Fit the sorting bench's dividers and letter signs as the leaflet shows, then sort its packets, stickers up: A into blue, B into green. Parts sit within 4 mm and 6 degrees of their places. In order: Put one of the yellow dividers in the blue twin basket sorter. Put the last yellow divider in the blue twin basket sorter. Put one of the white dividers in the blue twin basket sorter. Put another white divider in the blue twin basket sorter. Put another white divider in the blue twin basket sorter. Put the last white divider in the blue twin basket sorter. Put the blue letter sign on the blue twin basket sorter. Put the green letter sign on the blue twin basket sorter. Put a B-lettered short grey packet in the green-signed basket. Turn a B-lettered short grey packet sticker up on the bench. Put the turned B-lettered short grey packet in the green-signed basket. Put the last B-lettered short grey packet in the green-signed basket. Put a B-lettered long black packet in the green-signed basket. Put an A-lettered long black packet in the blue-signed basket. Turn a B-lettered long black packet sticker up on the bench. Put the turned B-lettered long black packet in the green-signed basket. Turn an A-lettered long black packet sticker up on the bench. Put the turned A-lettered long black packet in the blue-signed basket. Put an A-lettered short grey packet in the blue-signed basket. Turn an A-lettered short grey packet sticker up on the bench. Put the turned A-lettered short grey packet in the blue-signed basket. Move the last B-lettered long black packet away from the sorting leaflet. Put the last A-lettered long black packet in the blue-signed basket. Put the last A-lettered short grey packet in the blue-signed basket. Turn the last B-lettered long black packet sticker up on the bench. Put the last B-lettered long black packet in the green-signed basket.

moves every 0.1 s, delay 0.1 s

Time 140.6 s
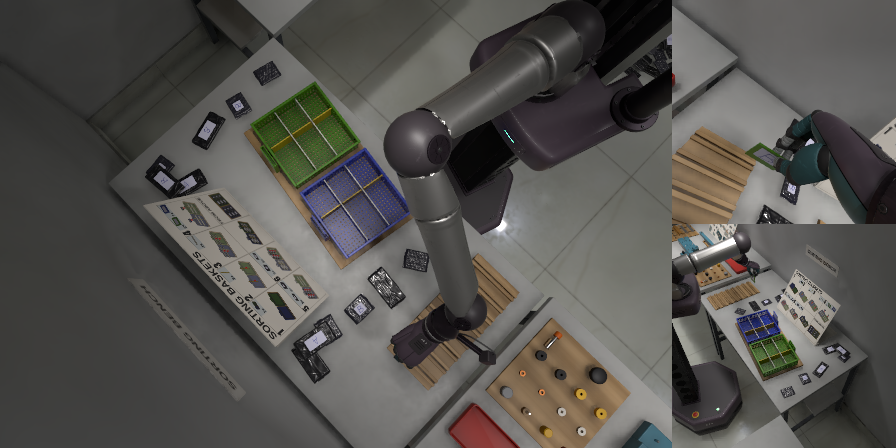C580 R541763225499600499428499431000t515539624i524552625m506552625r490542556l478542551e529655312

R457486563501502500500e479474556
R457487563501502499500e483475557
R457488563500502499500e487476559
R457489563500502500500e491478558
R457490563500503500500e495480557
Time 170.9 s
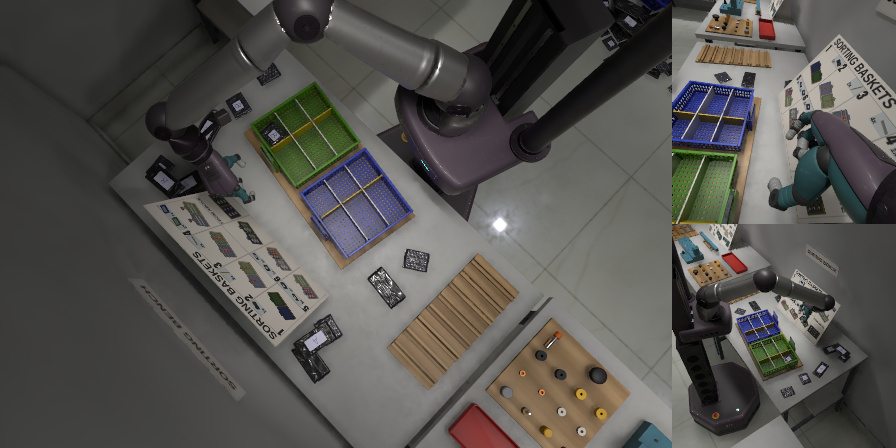C580 R452754315534591521538508408039t515510616i515584616m506543574r490541566l478539560e490663362

R542492466500461504500
R544494468499461504500
R547496470499461503500
R549497471498461502500
R552500474497462500500
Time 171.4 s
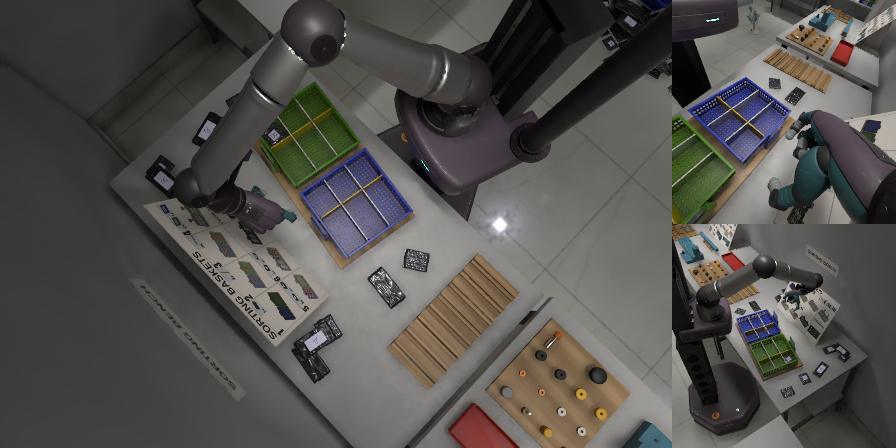C580 R471751301510593535583512446039t515510616i515584616m506543574r490541566l478539560e495656348

R554501476496462499500
R558504478496462498500
R560505479496461497500
R563508481495461495500
R564509482495462494500t501499501i500501501
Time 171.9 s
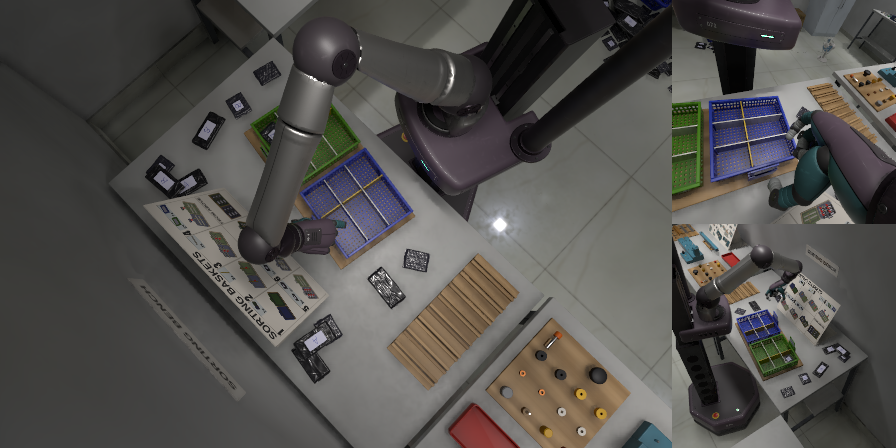C580 R495753290491595530600508502039t515510616i515584616m506543574r490541566l478539560e499652337

R566511484494462493500
R567512485494463492500
R568513487494463491500
R567513487495463491500
R567513487495462491500
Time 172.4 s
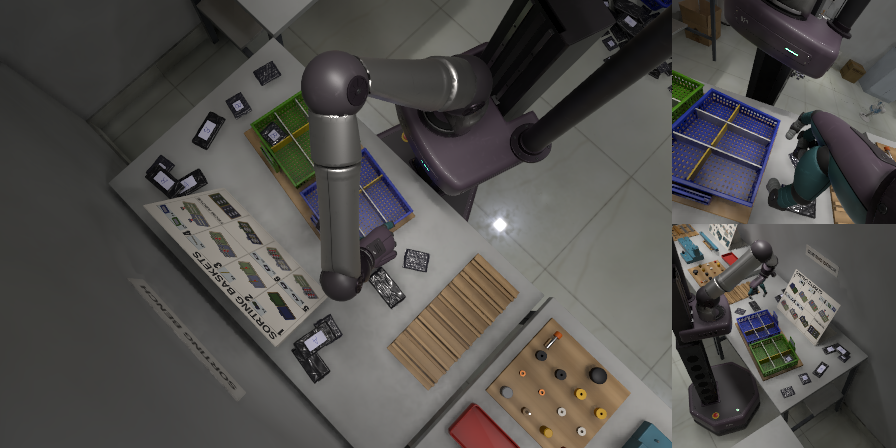C580 R525759282489598515582500557040t515509617i515585617m506543574r490541566l478539560e503653325

R566513486494462492500
R566515487494462491500
R564518487494464492500
R554527489495470493500
R540537492496478495500
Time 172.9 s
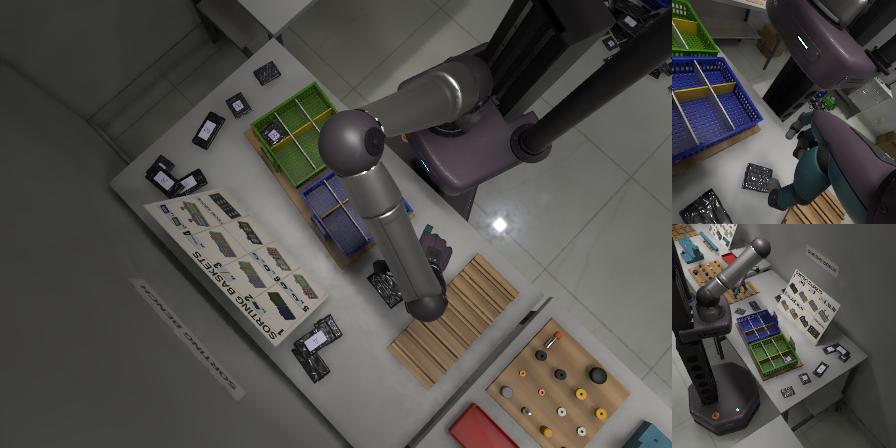C580 R554766275496600503537499593040t515509617i515585617m506543574r490541566l478539560e508661306

R523546496498487497500
R511549499499494498500
R503543501
R501533502
R500519502499500500500
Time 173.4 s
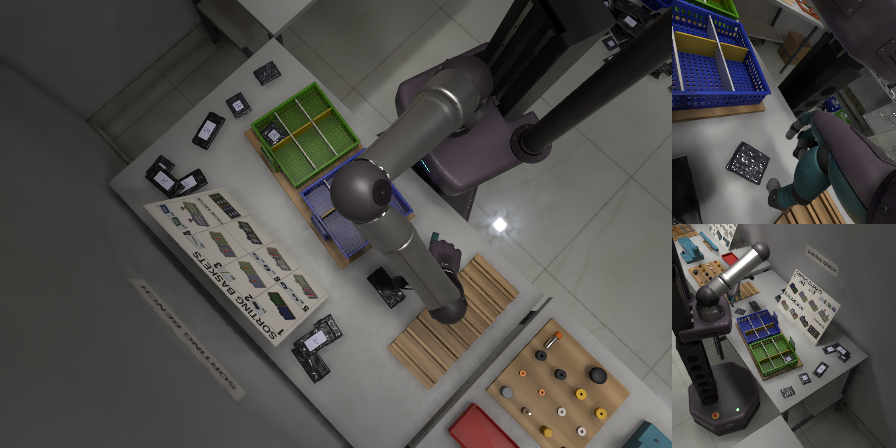C580 R562786273500600501521499598040t515509617i515585617m506543574r490541566l478539560e513675291

hold
R500501501
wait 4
R500499502
hold
hold
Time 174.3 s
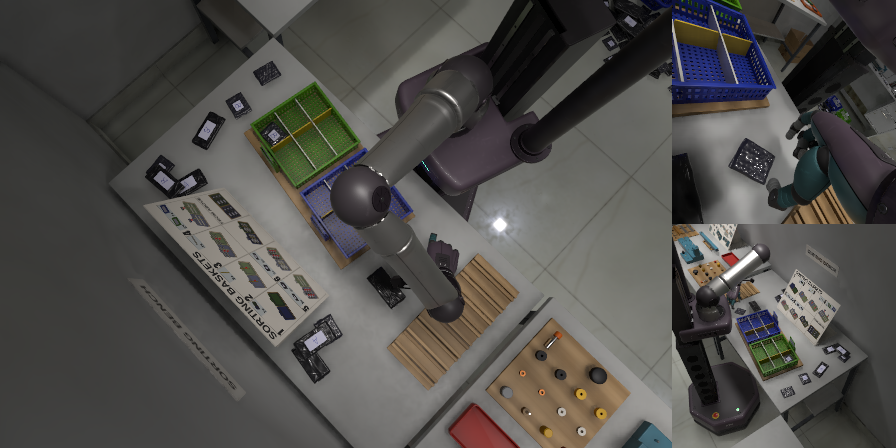C580 R562789273500600500521500598040t515509617i515585617m506543574r490541566l478539560e513678289

hold
R493505502
R485511503
R477517504
R474521504500499500500
R478524503
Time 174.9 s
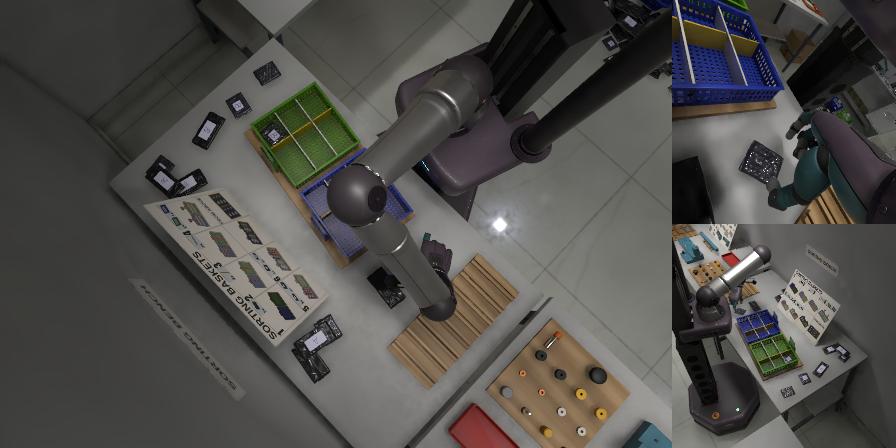C580 R558792274500600500521500598040t515509617i515585617m506543574r490541566l478539560e511680290

R485525502
R494522502
R498517502
R500512502
R500508501t500503496i500495493
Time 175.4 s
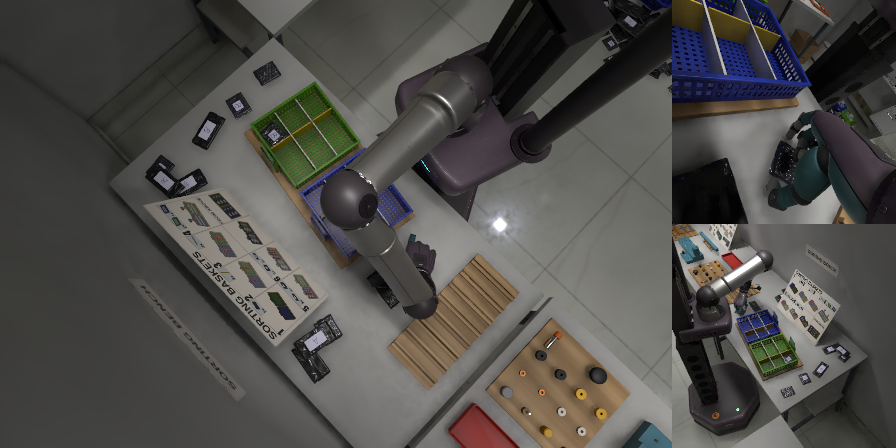C580 R552802275500600500520500598040t515509617i515585617m506543574r490541566l478539560e509686290

R500509501t500506492
R501510502i500495493
R501508503t501505495i501496496
R501505502t500501501i500499500
Rt500504502i500495501m500500498r500500498l501501498
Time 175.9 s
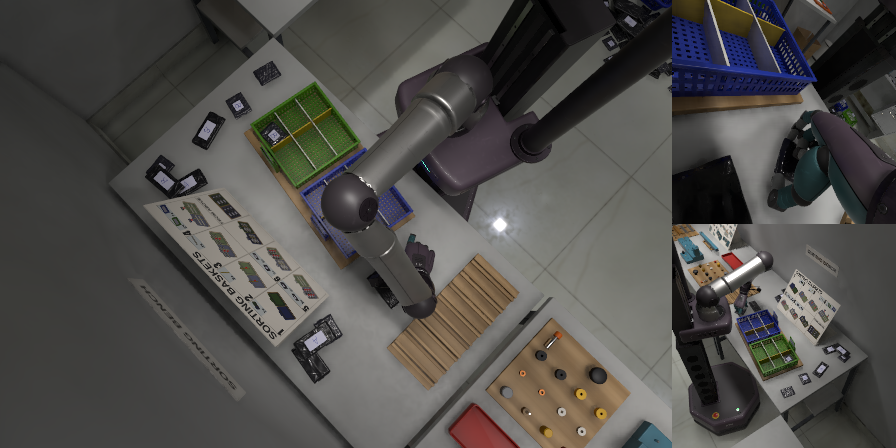C580 R552805275500600500520500598032t516514607i516580608m506543574r490541566l478539560e509688289

Rt500508502i501491500m500500497r500500497
Rt500510501i501490499m500500497l501501497
Rt501511499i502490497m500500497r500500497
Rm500500497r500500497l500500498
Rm500500497l500500498
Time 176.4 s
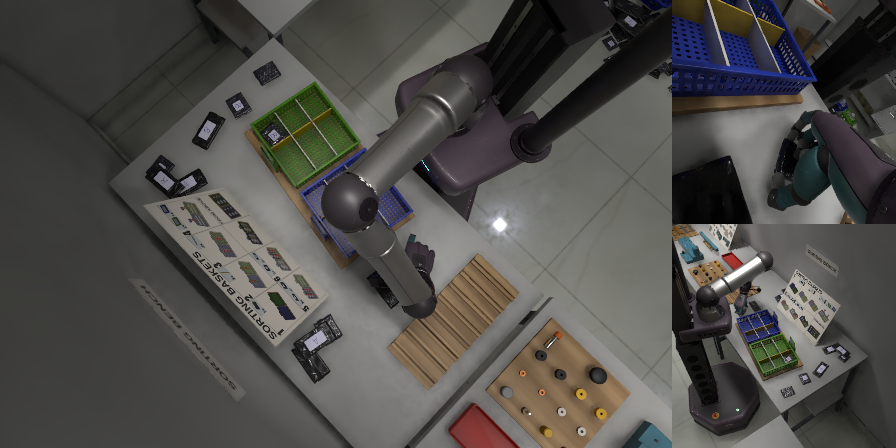C580 R552805274500600500521500598031t515515608i516578608m506543570r490541562l479540557e509688289

Rm500500497r499500497l500500498
hold
Ri501491498m500500497r500501497l500501498
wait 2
R500502502m500501498r500501498l500501498
R500501502
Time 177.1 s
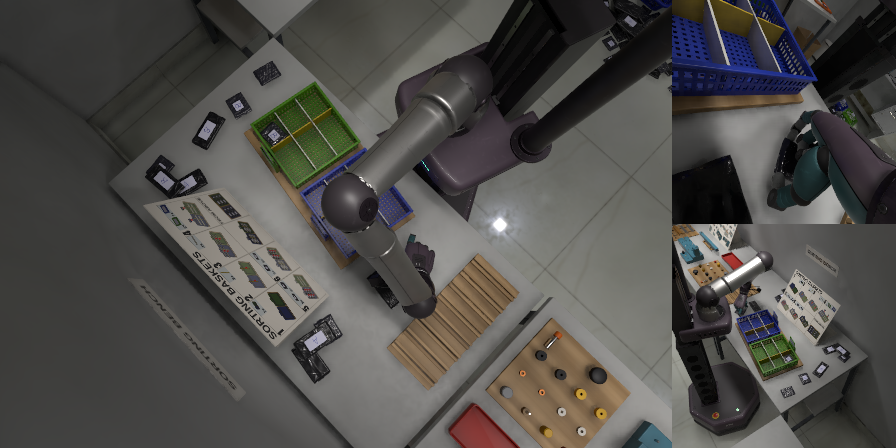C580 R552805274500600500521500598031t516515608i516578608m506543565r490541558l478541553e509688289

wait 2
R501500502
R501499502
R501498501
R500494501t501509499i501493499m500501500r499501500
R500491501t500504500i500497500m500500501r499501501l501500501
R500487501m500500502r500500502l501499501
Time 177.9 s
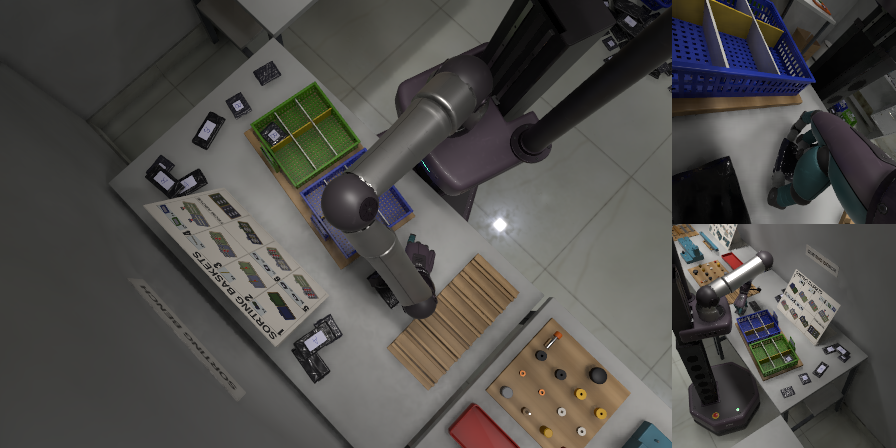C580 R551804275500600500520500598030t516516609i516578608m506545563r490543556l478542551e509688289

R501486501t500504499i500496499m500499503r500499502l501499502
R501489501t501505499i501495499
Rt501506499i501494499
hold
R500499501t500507498i500493498m500501499l500500499
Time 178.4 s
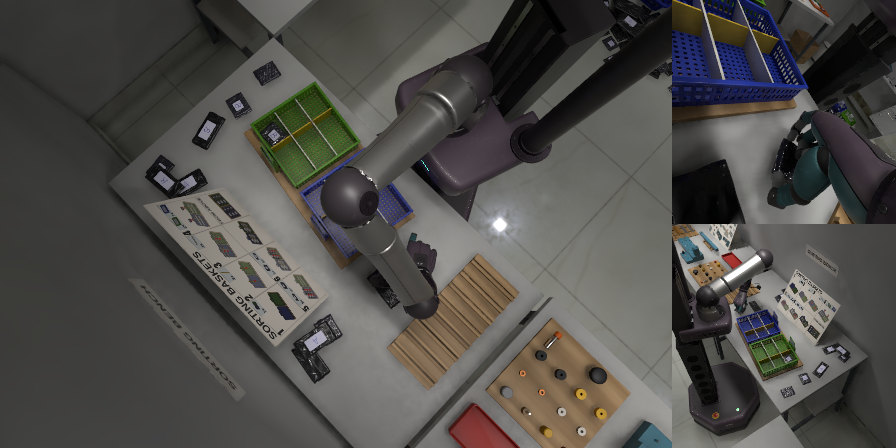C580 R552800275500600500520500598030t516516609i516577609m506544566r490542558l479541553e509684290

Rt500508498r500501499
R500497501t500509498i501492498m500501498l500501499
R501486501500500501500
R501474502499499502500
R502472502498497506500i501491498m500500499r500501498l500500499
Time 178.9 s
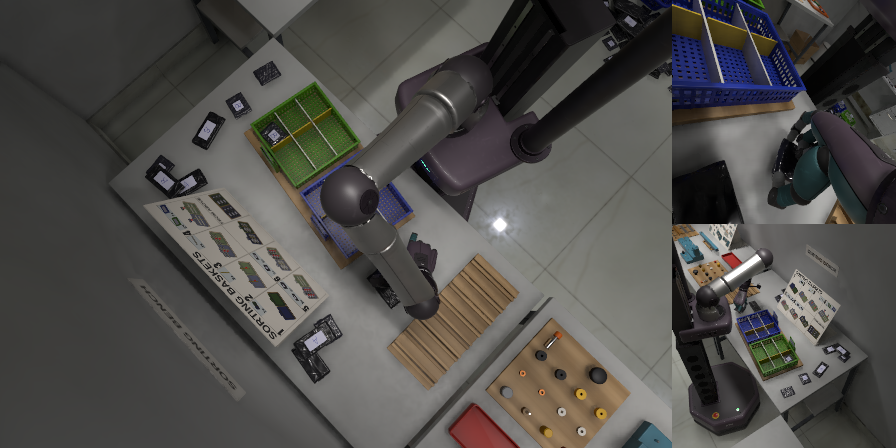C580 R552797275500600500520500598030t516516609i516577609m506545564r490543558l478542552e509683291

R503479502497494511500
R504488501496493514500
R504493502495492515500
R503495502495492515500
R503496503496492516500
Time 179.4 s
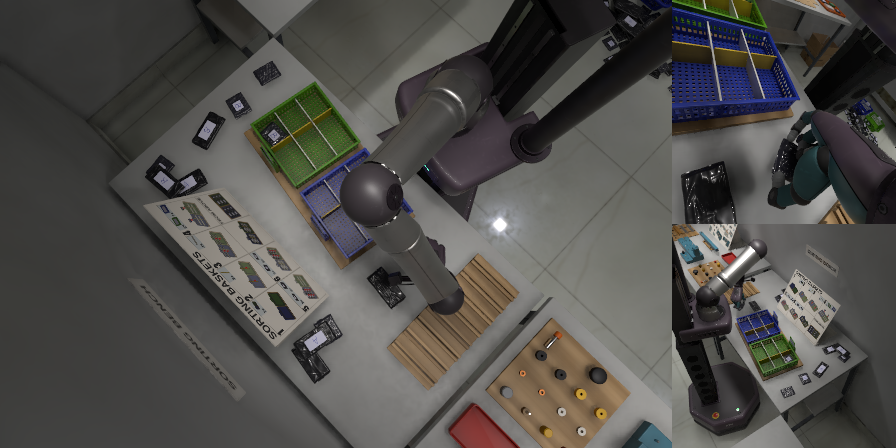C580 R552790275483598494510508599030t516516609i516577609m506545563r490543556l478541551e517673289

R503496502496492516500
R503496502496492516500
R503496502495492515500
R504496503495492515500
R503496503495492515500
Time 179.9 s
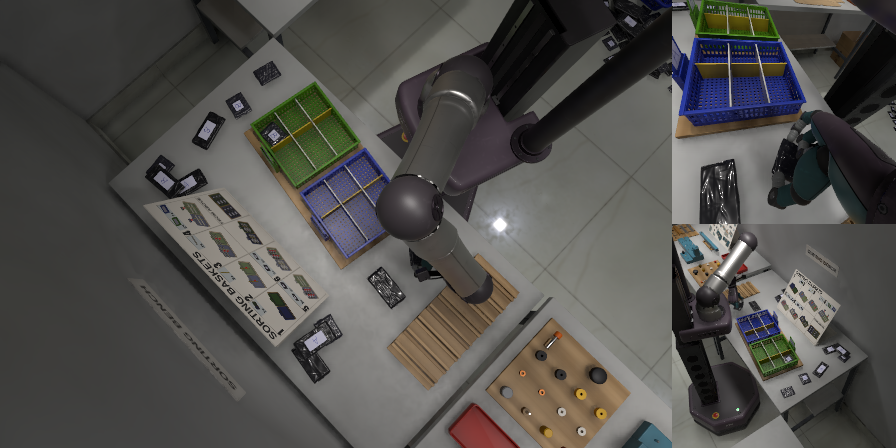C580 R552788275461591484495516599030t516516609i516577609m506545563r490543556l478541551e531668283

R503496503496492516500
R503497502496492516500
R504497503496492515500
R503497503495492515500
R503497503495492515500
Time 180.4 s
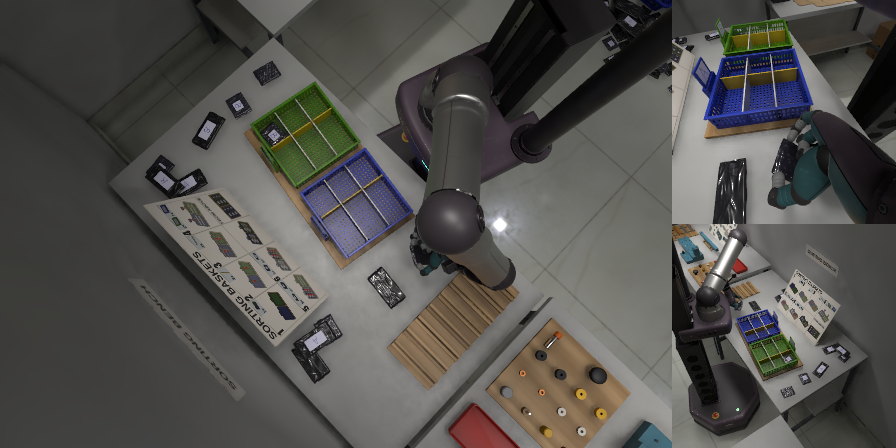C580 R553786275444578472479519596030t516516609i516577609m506545563r490543556l478541551e546668277

R502497502495492516500
R502498502495492515500
R502498503496492515500
R502497503496492515500
R502497503496492516500
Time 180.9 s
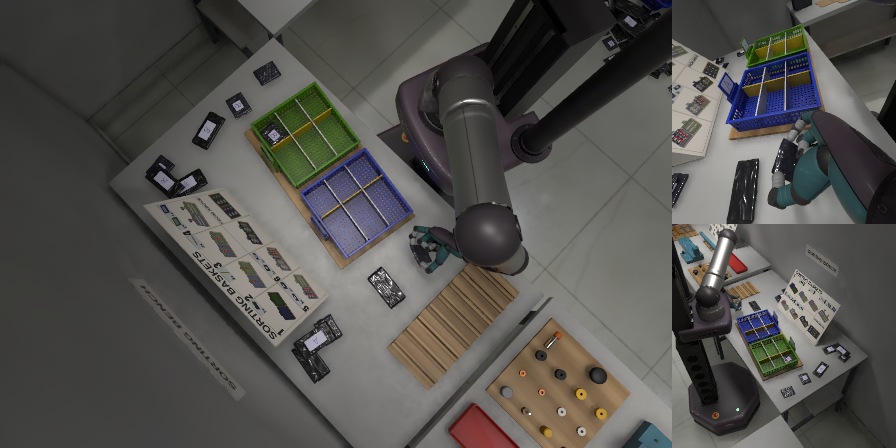C580 R553784275431559458461519590030t516516609i516578609m506545563r490543556l478541551e564673272

R502497502495492516500
R502498502495492515500
R502498502495492515500
R501498503495492515500
R501498503496492515500
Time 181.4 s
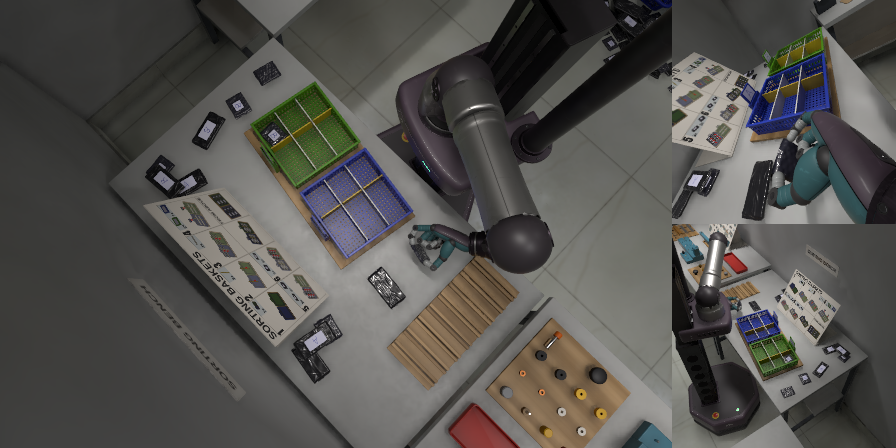C580 R554783275426540446447515584030t516516609i516578609m506545563r490543556l478541551e576679271

R501498502496492515500e526524498
R501498502496493516500
R501498503495492516500
R500499503495492515500
R500505502496493513500
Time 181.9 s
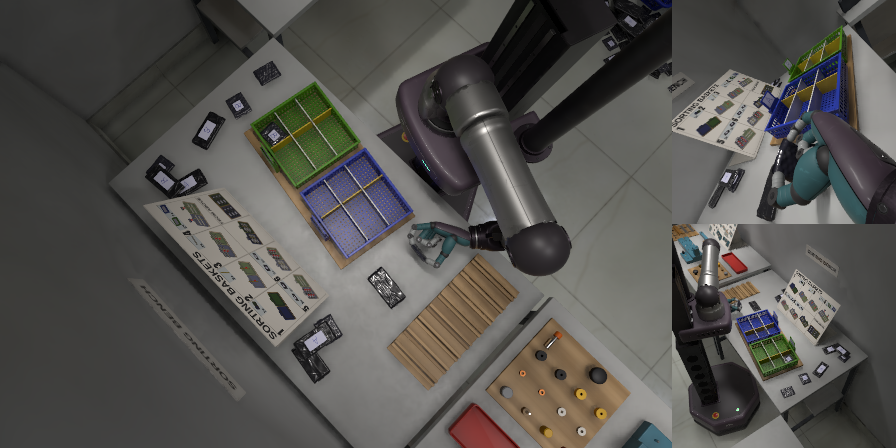C580 R554781276426518435435506576030t516516609i516578609m506545563r490543556l478541551e589690270

R499512502496494512500
R500519502
R500521501499498504500
R500515501
hold
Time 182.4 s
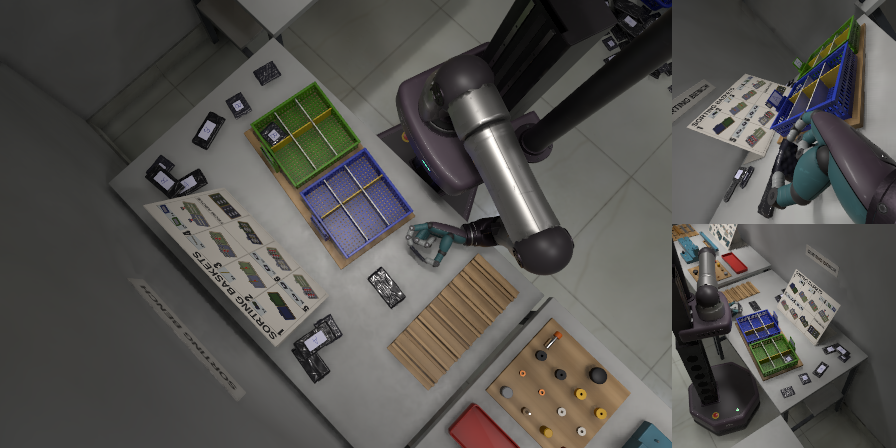C580 R555787276429505430430500571030t516516609i516578609m506545563r490543556l478541551e597703271

hold
hold
R505500506
R511502512
R523504523e527508512
R531506532t501507498i501493498e536510517
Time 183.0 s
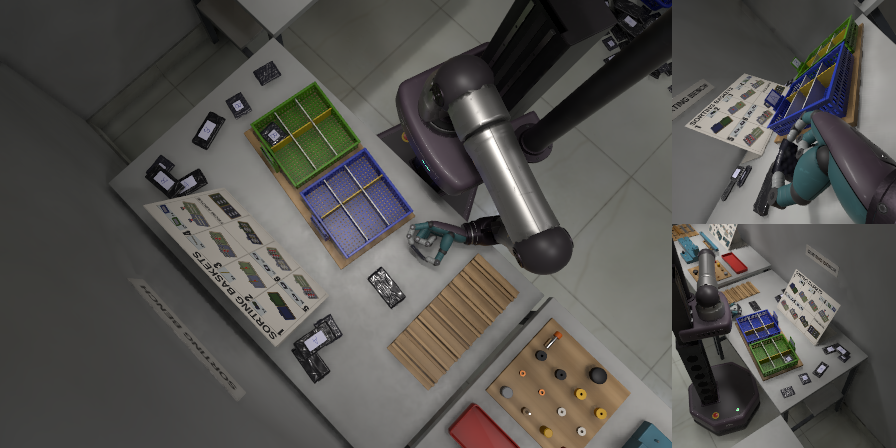C580 R556788277429505430430500571030t516516609i516578609m506545563r490543556l478541551e599706272

R538506538t500503500i500498500
R539505539t500499502i500501502
R537502537t499497505i499503505
R534499534501500498500t499495507i500505508
R525490526508500491500i500505507m500499505r500498503l500499501
